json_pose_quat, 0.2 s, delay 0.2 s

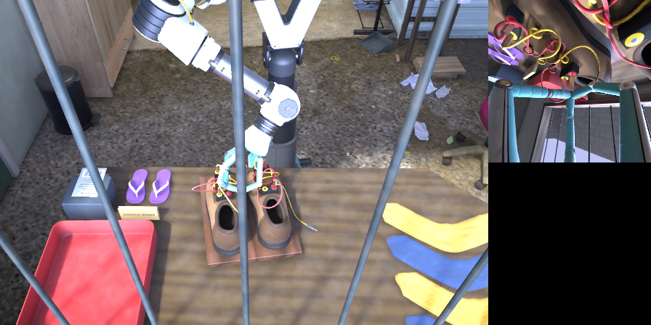R 556 -280 948, 36 -61 -71, 93 26 24, 0, tips 0 -4 166, 5 4 167, -3 3 168. Base. Camera 1298 -304 1835, -69 8 -72, 14 99 -2
{"arm": {"position": [0.556, -0.280, 0.948], "rotation": [0.359, 0.595, 0.708, -0.129], "gripper": 0.000, "thumb": [0.000, -0.004, 0.166], "index": [0.005, 0.004, 0.167], "middle": [-0.003, 0.003, 0.168]}, "base": [0.000, 0.000, 0.000]}

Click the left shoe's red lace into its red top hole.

{"arm": {"position": [0.556, -0.282, 0.933], "gripper": 0.013, "thumb": [0.000, 0.009, 0.159], "index": [-0.010, -0.007, 0.157], "middle": [0.012, -0.007, 0.157]}}
